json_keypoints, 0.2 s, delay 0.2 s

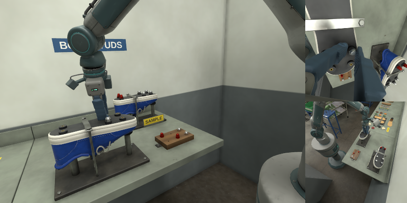R 614 211 190, 29 -17 -94, 82 -47 33, 23. Camera 88 420 353, 74 -63 -25, -66 -75 -7
{"arm": {"points": [579.3, 231.1, 302.9, 596.2, 220.9, 182.6, 631.4, 200.8, 196.9]}}

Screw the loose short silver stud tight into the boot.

{"arm": {"points": [577.5, 227.3, 327.1, 593.4, 219.0, 206.5, 629.9, 200.9, 220.2]}}
